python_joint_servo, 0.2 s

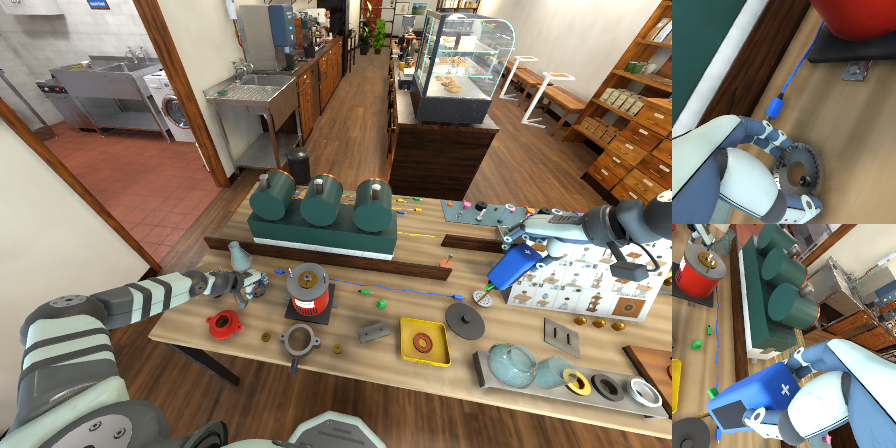R joints 170 50 11 107 28 -37 -76, 470 -300 1201, 0 -1 -100, 70 71 0, 35, tips 20 12 104, 19 61 105, 5 58 104, -8 32 49. L joints 63 66 77 84 14 5 -95, 494 368 812, -1 0 -100, -95 31 1, 51, tips 13 -6 104, 20 -70 105, 5 -70 105, -9 -34 51. Torso joints 830. Base. Head 10 45. Camera 134 14 1565, 70 12 -71, 17 -98 0
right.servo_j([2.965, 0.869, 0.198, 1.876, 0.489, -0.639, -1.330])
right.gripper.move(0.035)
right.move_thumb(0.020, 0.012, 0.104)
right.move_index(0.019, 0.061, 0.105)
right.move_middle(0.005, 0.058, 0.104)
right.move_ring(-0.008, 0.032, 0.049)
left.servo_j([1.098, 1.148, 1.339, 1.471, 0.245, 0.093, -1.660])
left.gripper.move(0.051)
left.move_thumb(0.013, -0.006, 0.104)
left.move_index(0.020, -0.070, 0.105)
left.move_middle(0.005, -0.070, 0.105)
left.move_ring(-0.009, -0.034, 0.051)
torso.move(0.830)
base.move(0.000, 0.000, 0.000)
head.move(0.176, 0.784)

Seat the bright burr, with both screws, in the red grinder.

right.servo_j([2.966, 0.867, 0.200, 1.875, 0.490, -0.641, -1.328])
right.gripper.move(0.020)
right.move_thumb(0.019, 0.043, 0.095)
right.move_index(0.018, 0.044, 0.100)
right.move_middle(0.005, 0.046, 0.099)
right.move_ring(-0.009, 0.031, 0.049)
left.servo_j([1.098, 1.149, 1.338, 1.473, 0.247, 0.094, -1.660])
left.gripper.move(0.036)
left.move_thumb(0.015, -0.025, 0.102)
left.move_index(0.019, -0.059, 0.104)
left.move_middle(0.005, -0.061, 0.104)
left.move_ring(-0.009, -0.034, 0.049)
